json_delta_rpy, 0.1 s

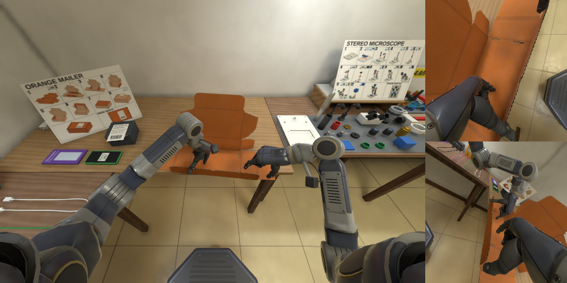R 410 -171 859, 8 17 -98, 32 93 19, 52, tips 15 1 124, 15 92 126, 6 43 74, -10 41 65, -21 39 59. L 476 60 798, -32 31 -90, -69 57 44, 69, tips 22 15 122, 14 -94 127, 6 -44 68, -10 -41 60, -22 -40 54. Base. Head 0 48. Camera 109 -2 1362, 67 0 -74, 0 -100 0

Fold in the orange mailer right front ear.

{"right": {"position": {"x": -12.6, "y": -13.0, "z": -11.7}, "rotation": {"roll": 1.0, "pitch": -0.4, "yaw": -1.4}}, "left": {"grip": 0.56, "ring": {"ring_x": 0.2, "ring_y": -0.3, "ring_z": 1.2}}}
